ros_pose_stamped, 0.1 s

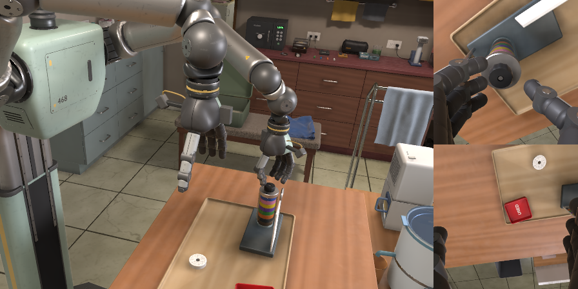R 587 -202 383, 0 0 -100, 0 100 0, 126, tips 0 -75 145, 23 74 147, 0 74 147, -23 74 147. L 676 136 192, 0 0 -100, -54 -84 0, 39, tips 0 29 144, 23 -28 147, 0 -28 147, -23 -28 147. Base. Camera 830 -825 760, -29 85 -44, 94 35 6
right_pose: {position: {x: 0.5868, y: -0.2024, z: 0.3834}, orientation: {x: 0.000, y: -1.000, z: 0.000, w: 0.001}}
right_gripper: {position: 0.1261}
right_thumb: {thumb_x: 0.0000, thumb_y: -0.0753, thumb_z: 0.1451}
right_index: {index_x: 0.0230, index_y: 0.0736, index_z: 0.1467}
right_middle: {middle_x: 0.0000, middle_y: 0.0736, middle_z: 0.1467}
right_ring: {ring_x: -0.0230, ring_y: 0.0736, ring_z: 0.1467}
left_pose: {position: {x: 0.6762, y: 0.1360, z: 0.1925}, orientation: {x: 0.960, y: -0.280, z: -0.001, w: 0.000}}
left_gripper: {position: 0.0390}
left_thumb: {thumb_x: 0.0000, thumb_y: 0.0292, thumb_z: 0.1445}
left_index: {index_x: 0.0230, index_y: -0.0276, index_z: 0.1467}
left_middle: {middle_x: 0.0000, middle_y: -0.0276, middle_z: 0.1467}
left_ring: {ring_x: -0.0230, ring_y: -0.0276, ring_z: 0.1467}
base: {forward: 0.0000, left: 0.0000, turn_left: 0.000}

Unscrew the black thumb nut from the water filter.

right_pose: {position: {x: 0.5865, y: -0.2025, z: 0.3835}, orientation: {x: 0.000, y: -1.000, z: 0.000, w: 0.000}}
left_pose: {position: {x: 0.6739, y: 0.1425, z: 0.1826}, orientation: {x: 0.941, y: -0.338, z: 0.004, w: 0.000}}
left_gripper: {position: 0.0392}
left_thumb: {thumb_x: 0.0000, thumb_y: 0.0290, thumb_z: 0.1445}
left_index: {index_x: 0.0230, index_y: -0.0280, index_z: 0.1468}
left_middle: {middle_x: 0.0000, middle_y: -0.0280, middle_z: 0.1468}
left_ring: {ring_x: -0.0230, ring_y: -0.0280, ring_z: 0.1468}
base: {forward: 0.0000, left: 0.0001, turn_left: 0.000}
